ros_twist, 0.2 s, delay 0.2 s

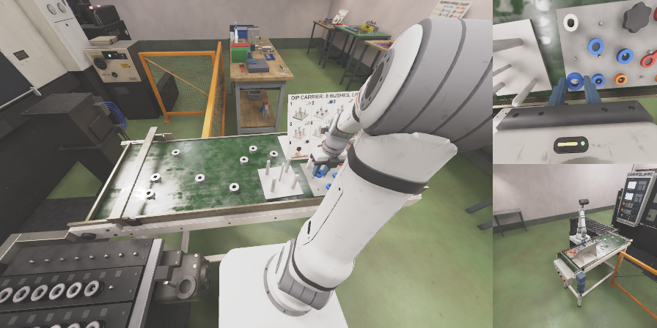R 388 -194 80, -1 0 -100, 1 -100 0, 31. Base. Head -6 48. Camera 2 142 597, 67 -7 -74, -10 -100 0

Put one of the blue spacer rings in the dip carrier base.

twist: {linear: {x: 0.032, y: 0.092, z: 0.065}, angular: {x: 0.00, y: 0.00, z: 0.00}}
gripper: {position: 0.000}
cmd_vel: {linear: {x: 0.000, y: 0.000}, angular: {z: 0.00}}
head: {pan: 0.00, tilt: 0.00}
